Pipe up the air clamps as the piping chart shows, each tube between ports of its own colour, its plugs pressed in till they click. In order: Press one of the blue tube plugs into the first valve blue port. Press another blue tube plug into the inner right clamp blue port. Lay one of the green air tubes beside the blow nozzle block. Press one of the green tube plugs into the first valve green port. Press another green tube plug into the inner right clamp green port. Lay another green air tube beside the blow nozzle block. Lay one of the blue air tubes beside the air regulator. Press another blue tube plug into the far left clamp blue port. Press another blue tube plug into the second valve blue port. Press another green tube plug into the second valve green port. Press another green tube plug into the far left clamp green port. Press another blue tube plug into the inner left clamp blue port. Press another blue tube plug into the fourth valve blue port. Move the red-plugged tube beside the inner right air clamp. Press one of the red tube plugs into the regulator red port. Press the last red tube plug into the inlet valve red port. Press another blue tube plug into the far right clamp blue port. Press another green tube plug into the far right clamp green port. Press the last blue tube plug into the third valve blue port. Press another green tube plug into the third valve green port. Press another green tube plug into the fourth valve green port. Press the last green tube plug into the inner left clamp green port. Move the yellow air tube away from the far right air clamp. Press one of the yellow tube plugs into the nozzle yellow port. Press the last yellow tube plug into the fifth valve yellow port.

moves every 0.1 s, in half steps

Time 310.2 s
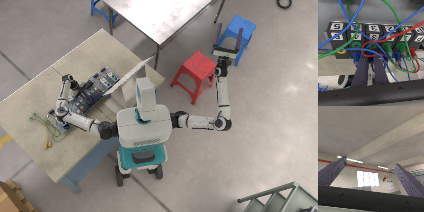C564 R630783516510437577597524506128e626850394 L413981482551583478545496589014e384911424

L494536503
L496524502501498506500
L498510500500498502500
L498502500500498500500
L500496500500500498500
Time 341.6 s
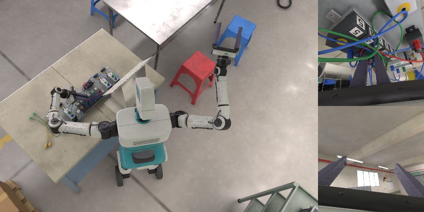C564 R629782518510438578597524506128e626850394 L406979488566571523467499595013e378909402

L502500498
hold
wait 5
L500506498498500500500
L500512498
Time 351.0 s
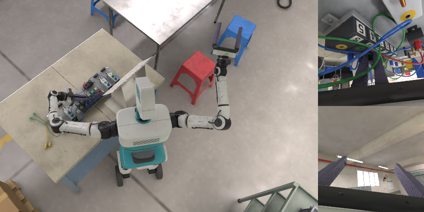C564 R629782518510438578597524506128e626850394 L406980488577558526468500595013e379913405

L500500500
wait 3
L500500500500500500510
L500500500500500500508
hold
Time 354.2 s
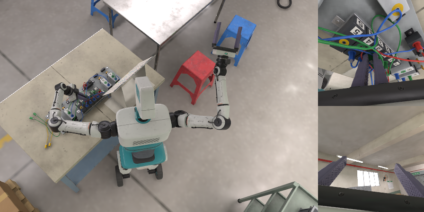C564 R628782518510438578597523506128e626850394 L405979487552584513475501597012e378908404

L510468503501532496500
L515470504503536494500
L517472504503536494500
L519476504503536492500
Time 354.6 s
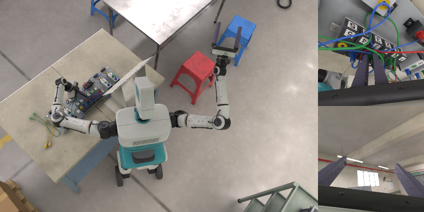C564 R628782518510438578597523506128e626850394 L406977488554584499500500600012e380910413

L519484504501536492500e515498553
L506506501500536498500e517502552
L500508504500534500500
L500506502500522500500
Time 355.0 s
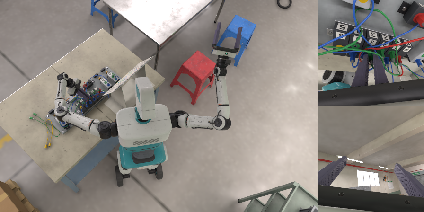C564 R629782518510438578597523506128e626850394 L408977488555582485526500597012e384910424

hold
L500500500500502502500
hold
hold
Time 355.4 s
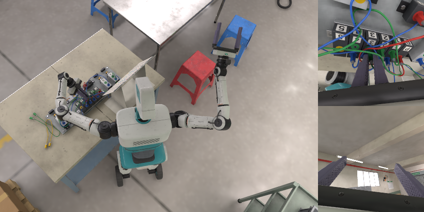C564 R629782518510438578597523506128e626850394 L408977488554583484528500596012e384911425

L496500500
L490500499
L488500499
L490500497
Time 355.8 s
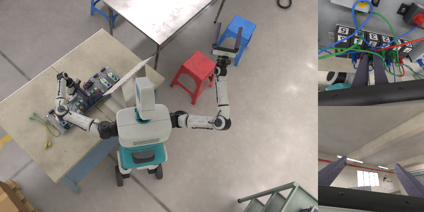C564 R629782518510438578597523506128e626850394 L406977488554583484527500596012e384911426

L494500499
hold
hold
L492500497
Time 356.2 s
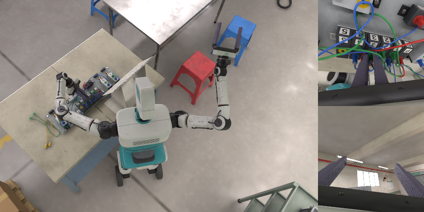C564 R629782518510438578597524506128e626850394 L405977488554583484528500596012e384911426

L483500492
L477500491
L477502491
L485500494
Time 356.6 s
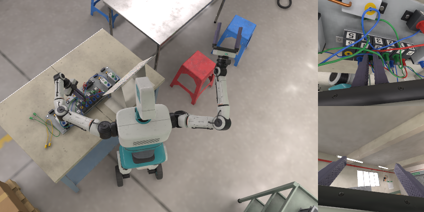C564 R629782518510438578597524506128e626850394 L401978486554583484528500596012e384911425

L496500499
L509500505
L519500508
L523500509
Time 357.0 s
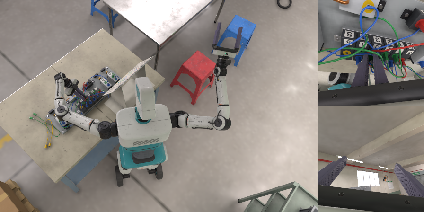C564 R629782518510438578597524506128e626850394 L403978487554583484528501596012e384911425

L521498509
L513498506
hold
L502500500
hold
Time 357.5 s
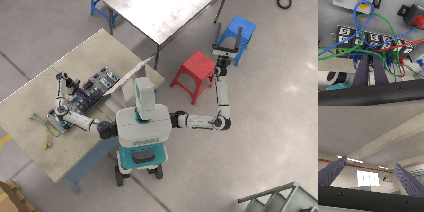C564 R629782518510438578597524506128e626850394 L405977488554583484527500596012e384911426

L500500500502500500500
L500500500504500498500
L500500500506500497500
L500504500
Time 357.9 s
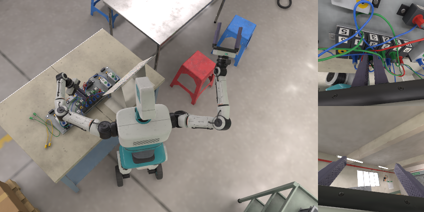C564 R629782518510438578597523506128e626850394 L405977488555583487527498596012e384911424

L500510500
L500514500
L500516502500500502500
L500516502
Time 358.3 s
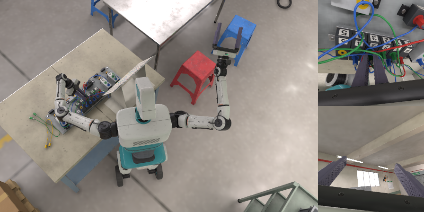C564 R629782517510438577597524506128e626850394 L405978488555582487528497596012e384912424

hold
hold
L498522502502500504500
L498528502503500506500
L498534502
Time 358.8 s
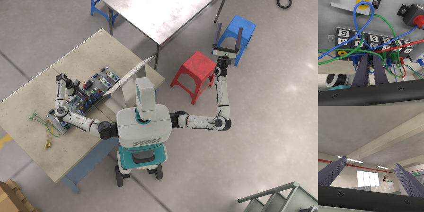C564 R630782517510437577597524506128e626850394 L405979488554583487528496596012e384912424

L496540502501498508500
L496546502
L494550501501500508500
L494550501
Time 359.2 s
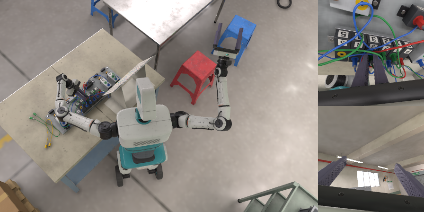C564 R630783516510437577597524506128e626850394 L405980488554583488528496596012e384913424

hold
hold
L496540500
L498528500499498506500
L500514500498498502500e498494496
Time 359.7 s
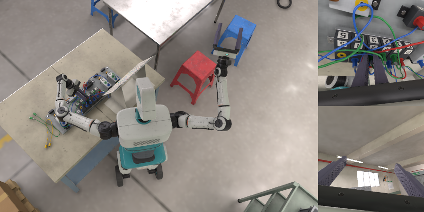C564 R630783517510437577597524506128e626850394 L405980488555583487528496596012e384913424

L500504500498498500500
L502498500
L502498500500500500500
hold
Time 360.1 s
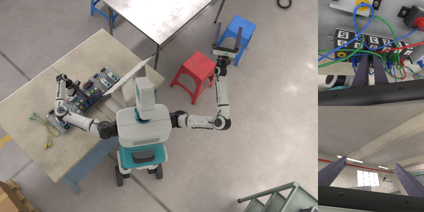C564 R629782518510438578597524506128e626850394 L405980488555583487527497596012e384912424

hold
L502498500500500498510
hold
hold
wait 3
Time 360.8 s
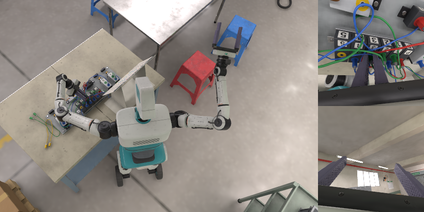C564 R629782518510438578597523506128e626850394 L405980488555583487527497596014e384912424

hold
L500498500
hold
hold
L498496500
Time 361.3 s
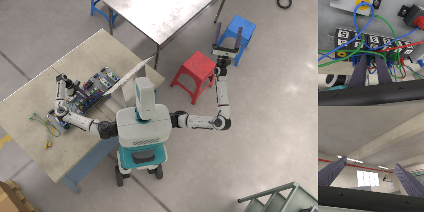C564 R629782517510438578597524506128e626850394 L405980488555582487528497596022e384912424

L488472503
L475446507500498502500
L465428510502494514500
L459406513507488527500
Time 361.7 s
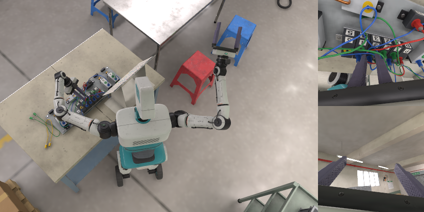C564 R628782518510438578597523506128e626850394 L400972488548587487526501597022e383909424

L450390506513482537500
L448412486511480541500
L443434475513480541500
L434438468515480540500
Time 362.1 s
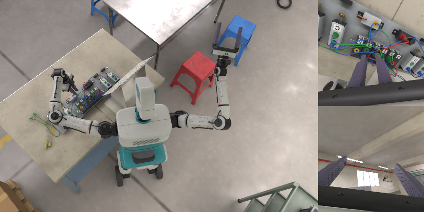C564 R629782518510438578597523506128e626850394 L388952485520598502512495599022e379900412

L424444459517482538500
L418452454517484536500
L409468449514486535500
L403482445512490533500
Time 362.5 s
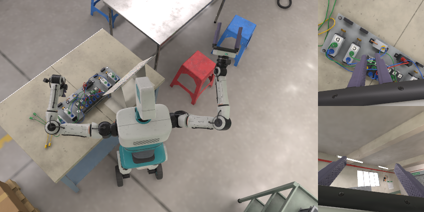C564 R629782518510438578597523506128e626850394 L369943475492598515503485599022e378899395

L398492442512492531500
L396500440510494531500
L398512442508498531500e513512424
Re498502500 L403522445508502533500e519516425
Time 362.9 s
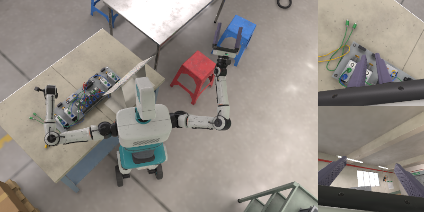C564 R629783517510438578597524506128e626850394 L347944462469592522504478597022e380901377

L407540449504506536500e525512426
L416556452503508538500e528504430
L426574459501514538500e527502440
Re498500500 L438582467498522536500e524500449
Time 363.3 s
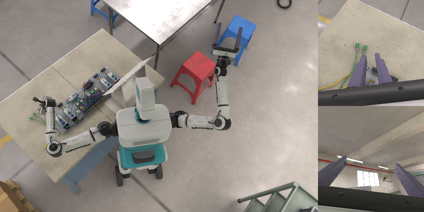C564 R629783517510438578597524506128e626850394 L329958452446580527519480596022e385902362

Re500498500 L448586472494530535500e519498461
L457586479492538533500e513494472
L471576490488548530500e508494483
L482564498485548526500
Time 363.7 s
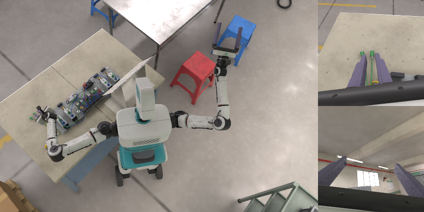C564 R629782517510438578597524506128e626850394 L321975448439569540551495586022e388902356

L488552503490530515500
L493542505497512504500
L495524505
L498508502
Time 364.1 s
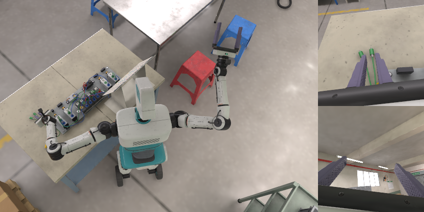C564 R629782518510438578597523506128e626850395 L319982449440567544559500581022e387902358

hold
hold
L483520512500498500507
L467540524
L461548529
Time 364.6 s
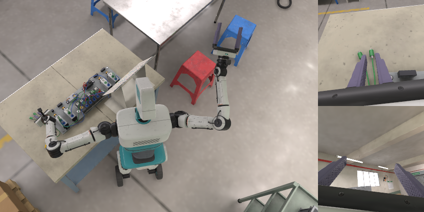C564 R629782517510438578597524506128e626850394 L316986452440567543558500581022e384903364

L465544524
L470534520
L476528517
L485526510
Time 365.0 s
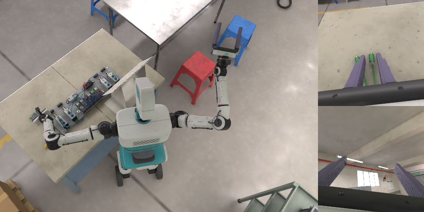C564 R629782517510438578597524506128e626850394 L309995457440567543558500581029e380904375

L492522503
L498514500
L500508500
hold
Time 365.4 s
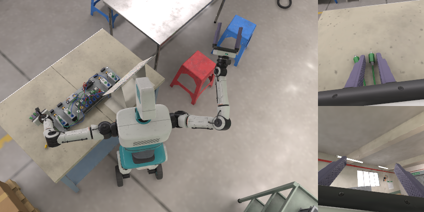C564 R629782517510438578597524506128e626850395 L308997457439567543558500581029e379905379

hold
L502506500500500500470
hold
hold
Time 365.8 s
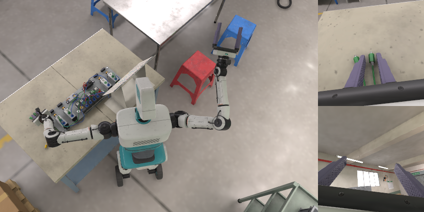C564 R629783517510438578597524506128e626850394 L308997457439566544558500581029e379905378

hold
hold
hold
hold
hold
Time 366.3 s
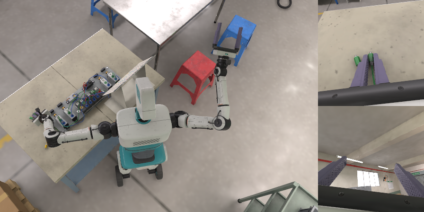C564 R629783517510438578597524506128e626850394 L308997457439566543558500582014e379905378

L502502504
L502480504500498496500e501492490
L500452502501494494500e503486475
L495434507508484487500
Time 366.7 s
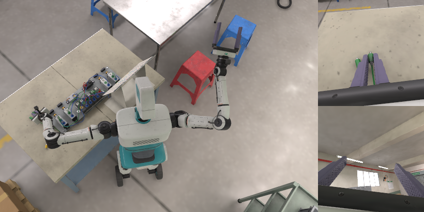C564 R629782518510438578597523506128e626849394 L308991457440568542555497584014e380903376

L490428513513476478500
L483416526515476474500
L478406535513478474500
L479398541511484474500
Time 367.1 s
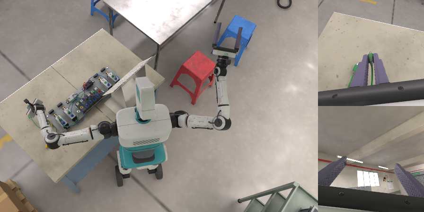C564 R629782517510438577597524506128e626849394 L304972463446575539537479590014e380902375

L479396543511488474500
L479396545511490476500
L482396547509490479500
L487400546509492479500
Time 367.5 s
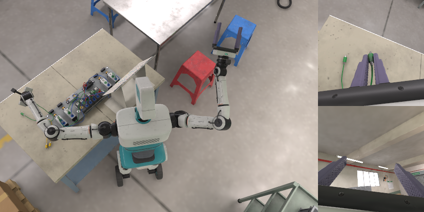C564 R629782517510438578597524506128e626849394 L300948473458580542526466591014e378901387

L496402549509492479500
L510406551511492476500
L525410555511494476500
L545416557511494476500
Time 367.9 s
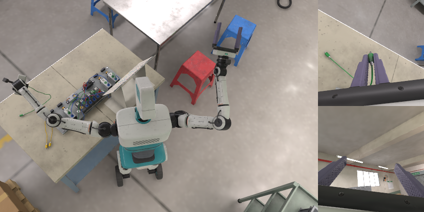C564 R629782518510438578597524506128e626849394 L304928485471583548514455588014e378894405

L564424559511494476500
L581438556511494476500e507472521
L593456551509494475500
L601478538507494475500
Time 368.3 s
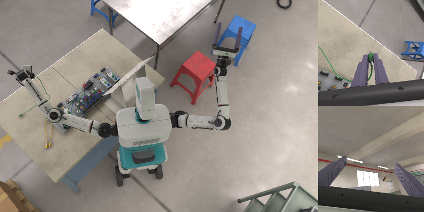C564 R629782518510438578597524506128e626850394 L322916497484583553501447585014e380889411

L608498523505496475500
L608518507503498473500
L606534497501498474500
L603546487497498474500
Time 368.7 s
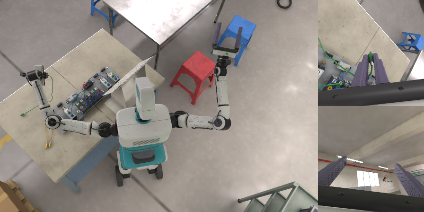C564 R629782518510438578597523506128e626850394 L346920498497584554489446584014e378894402

L600556480495498474500
L598562474495498474500
L597568470495498472500
L595570468493498473500
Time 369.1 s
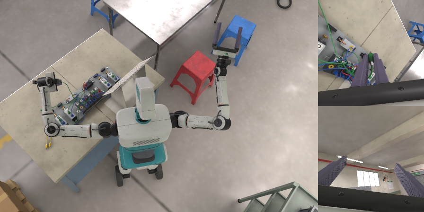C564 R629782518510438578597524506128e626850394 L367934493512586550477453585014e378899391

L593572466491498473500
L593572466490496469500
L593572466488494465500
L585570467485490462500
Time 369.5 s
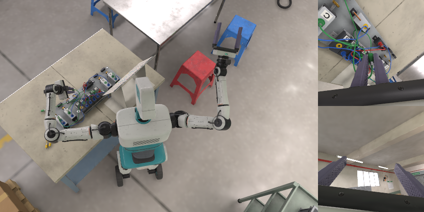C564 R629782517510438578597524506128e626850394 L387949486530585544464467588014e378901383

L575564471482486456500
L556554477480482450500
L534544484478480450500
L521540489484484466500
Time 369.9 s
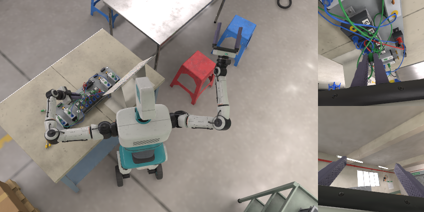C564 R629782518510438578597523506128e626850394 L398961481553576538446497584014e379902382

L513538492492492485500
L505524493
hold
hold
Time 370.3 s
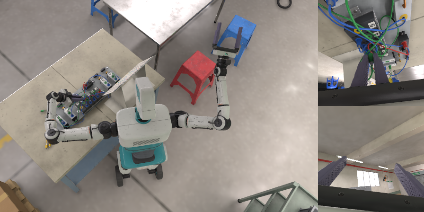C564 R629782517510438578597524506128e626850394 L399965480555574537444500583014e379902382

hold
hold
L502502502500514500500
L504504501500530500500
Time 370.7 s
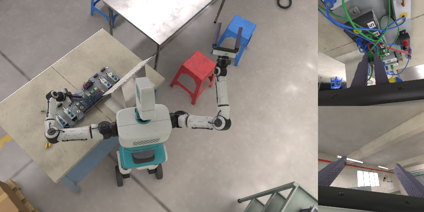C564 R629782517510438577597524506128e626850394 L399965480558574533450500587014e378902384

L506506501500536500500
L506506499500534500500
L504508498500534500500
L504508498500534500500
